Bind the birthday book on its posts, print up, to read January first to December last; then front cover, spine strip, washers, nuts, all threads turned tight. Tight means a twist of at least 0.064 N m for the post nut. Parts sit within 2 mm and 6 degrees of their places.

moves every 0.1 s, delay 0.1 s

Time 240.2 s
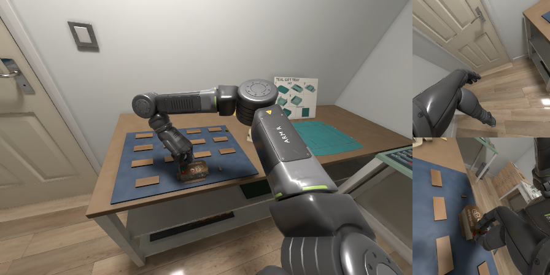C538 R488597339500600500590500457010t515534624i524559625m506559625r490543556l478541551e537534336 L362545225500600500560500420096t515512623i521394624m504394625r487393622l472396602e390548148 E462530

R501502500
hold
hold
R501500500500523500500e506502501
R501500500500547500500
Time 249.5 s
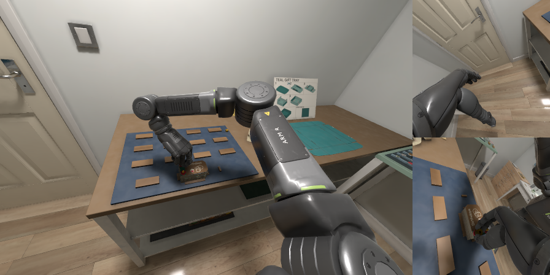C538 R488598339500600500588500452009t515535624i524559626m506560625r490540563l479539557e537536337 L362545225500600500561500420096t515512623i521394624m504394625r487393622l472396602e390548148 E462530

R502499501500563501500t501508497r500500497l500500498e531505504
R502499500499564500500t500506498i499495498m500496498l500500498e539503502
R502499500500563500500r500501498l500501498
R502499500500563500500t501508498r500501498l500501498e552500496
R502498500500563500500t501509498
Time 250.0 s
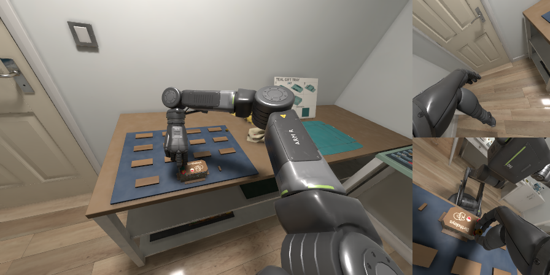C538 R488598339500600500508500400010t515534624i524558625m506560625r490540559l479540553e553538338 L362545225500600500560500420096t515512623i521394624m504394625r487393622l472396602e389548148 E462530

R502499500500565501500r499501498l500501499
R502499499500564501500t501510497i498495498m500495498l500501499
R501499499500560501500r500501499
R501499499500556501500i499494498r500502499l500501499
R501499500500551500500m500494498e530492484
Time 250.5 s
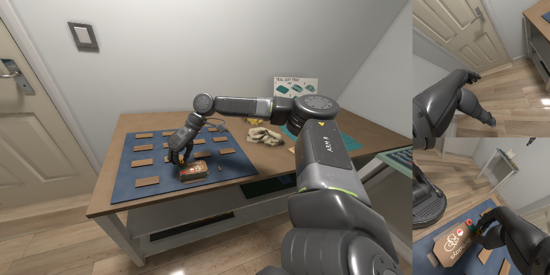C538 R488598339501600500418501443010t514535624i524559625m506560625r490541557l478541551e578539332 L362545225500600500561500420096t515512623i521394624m504394625r487393622l472396602e389548148 E462530

R501499499500546501500
R501499499500542500500
R501499499500539500500e510498494
R501499500500539500500e505507499
R500499500500541500500e500517505
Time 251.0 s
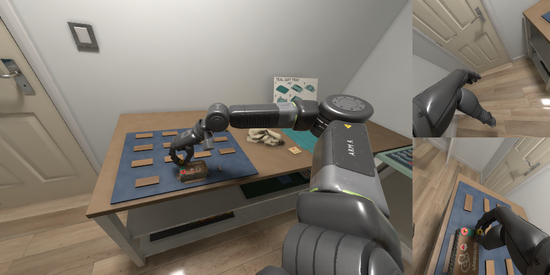C538 R489598339500600500401500513009t514535624i525558625m506560625r490543556l478542551e588535326 L362545225500600500561500420096t515512623i521394624m504394625r487393622l472396602e389548149 E462530

R500499500500542500500e492516509
R501499500500545500500e483512513
R500499500500551500500
R500499500500555500500
R500500500500560500500e441481516
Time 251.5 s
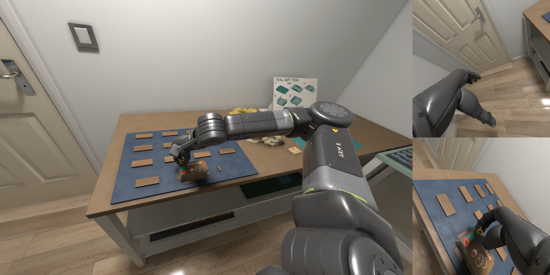C538 R488599338501600499434501575009t514535624i525558625m506560625r490543556l478542551e583541331 L362545225500600500561500420096t515512623i521394624m504394625r487393622l472396602e389548149 E462530

R500499500500563500500
R501499500501565500500e432483511
R501499500500565499500t503510497e435481503 Le499500500
R501499500500564499500e441472495
R501499500500565499500e447468489
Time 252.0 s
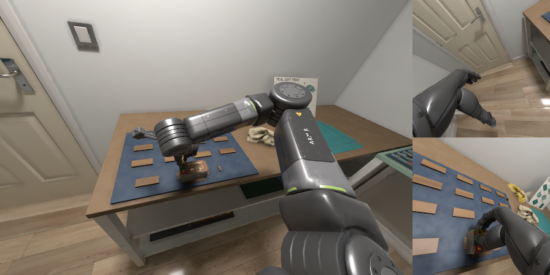C538 R488598338499600500529500596009t514534624i525558625m506560625r490543556l478542551e555533336 L362545225500600500561500420096t515512623i521394624m504394625r487393622l472396602e390548148 E462530

R501499500500564500500e455474487
R501499500500556500500e469486491
R501499500500534500500
hold
hold
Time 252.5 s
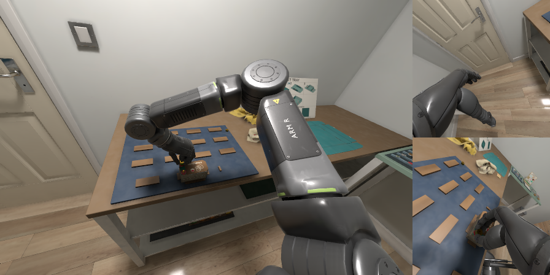C538 R488598339500600500594500534009t515534624i525558625m506559625r490543556l478542551e536523332 L362545225500600500561500420096t515512623i521394624m504394625r487393622l472396602e390548149 E462530

hold
R501499500t501509498i498495499m500495498
Rt500504499i499498499m500498499
Rt500499500i500500499m500501500
Rt500499500i500501500
Rt500498500i500502500m500502500
Rt500498500i500502500m500502500
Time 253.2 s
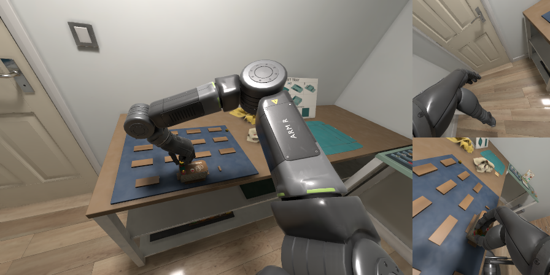C538 R488598339500600500594500533013t515532625i524560625m506561625r490543556l478542551e536524332 L362545225500600500561500420096t515512623i521394624m504394625r487393622l472396602e389548149 E462530

Rt500496500i500504500m500504500
hold
Rt500498500m500502500r500499502l500499501
Rr500497503l501497503
R502499500500499500500r500498506l500499504
R502499500500482500500i499501500r500499504l500499503
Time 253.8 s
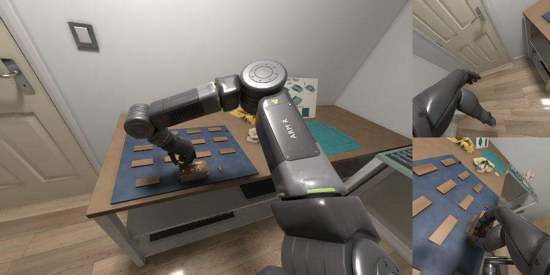C538 R488598339500600500594500533020t515529625i524564625m506565625r490541558l478541552e536524332 L362545225500600500561500420096t515512623i521394624m504394625r487393622l472396602e389548149 E462530

R502499500500459501500r500500503l501499505
R502499499500442501500r500500502e529491499
R502499499500437500500r500500502l501499504
R502499499501436500500r500500502e546497499
R502499500500437500500r500500502
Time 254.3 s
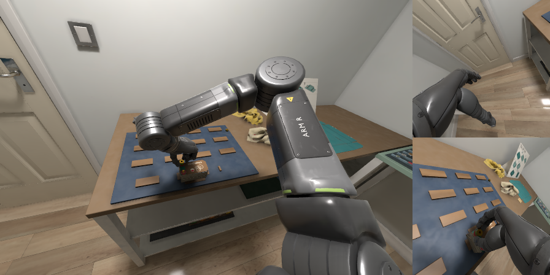C538 R488598338500600500555500584021t515529625i524565625m506565625r490540563l479539558e546521332 L362545225500600500560500420096t515512623i521394624m504394625r487393622l472396602e389548149 E462530

R502499499500436501500r500500502e567522500
R502499500500436500500r500500502
R502499500500439501500
R502499501500443501500
R502499501500447501500
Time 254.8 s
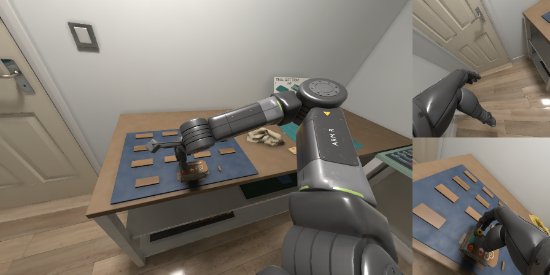C538 R488599338501600500456501590021t515529625i524565625m506565625r490540566l479539560e575530331 L362545225500600500560500420096t515512623i521394624m504394625r487393622l472396602e389548149 E462530

R501499502500452501500e530516489
R501499502500457501500
R500499502500459501500e511513497
R501499501500459501500e504521502
R501499501500459500500e499522506
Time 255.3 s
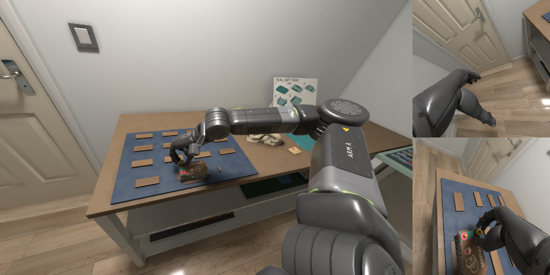C538 R488599339500600500405500532021t515529625i524565625m506565625r490540566l479539560e589539327 L362545225500600500561500420096t515512623i521394624m504394625r487393622l472396602e389548149 E462530

R501499501500457500500e491523509 Le499502501
R500500500500452500500
R500499500500447500500
R500499500500441501500
R500499500500437501500
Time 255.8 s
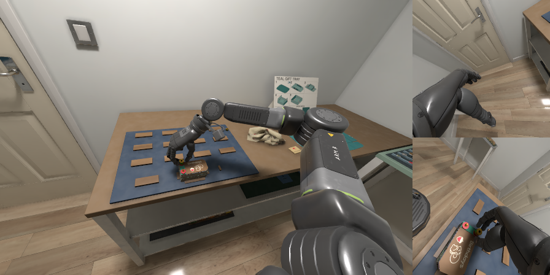C538 R489598339501600500409501460021t515529625i524565625m506565625r490540566l479539560e584546331 L362544224500600500560500420096t515512623i521394624m504394625r487393622l472396602e389548149 E462530

R500500499500436501500
R499499499500436500500e442501514
R500499499500436500500
R500499500501436500500e443496506
R501500500501436500500e450488501
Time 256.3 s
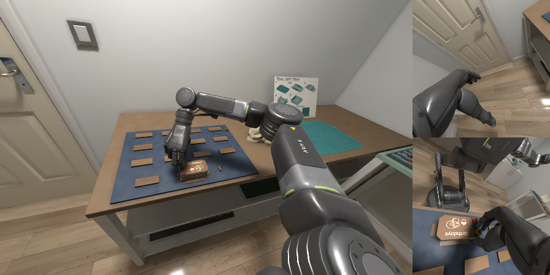C538 R488598339499600499489499401021t515529625i524565625m506565625r490540566l479539560e559549339 L362544225500600500560500420096t515512623i521394624m504394625r487393622l472396602e389548148 E462530

R500500500502435499500e453471496
R500499499502436499500e460459491
R501499499502439499500e468464490
R502498500501457500500
R502499501500479500500
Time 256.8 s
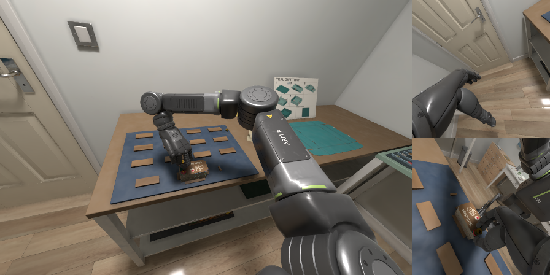C538 R488598338500600500581500441021t515529625i524565625m506565625r490540566l479539560e539537337 L362545225500600500561500420096t515512623i521394624m504394625r487393622l472396602e390548148 E462530

hold
hold
hold
R501499499t500506500i500495500m500495500
hold
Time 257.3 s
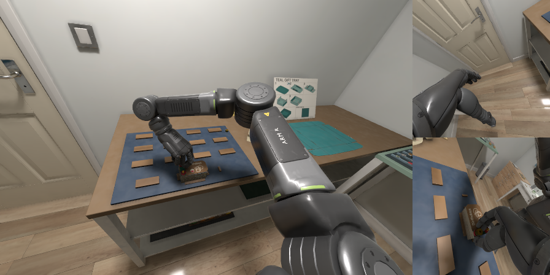C538 R488599339500600500590500457021t515529625i524565625m506565625r490540566l479539560e537536337 L362545225500600500561500420096t515512623i521394624m504394625r487393622l472396602e389548148 E462530

Ri500495500m500495500
Rt500505500i500499500m500499500
Rt500503499i500498499m500498499
Rt501507498i499496499m500496498r500500498l500501499
Rt501511496i499494498m500494497r500500497l501500497
hold
R502499500500511500500i499494498m500494498r500500497l501500497
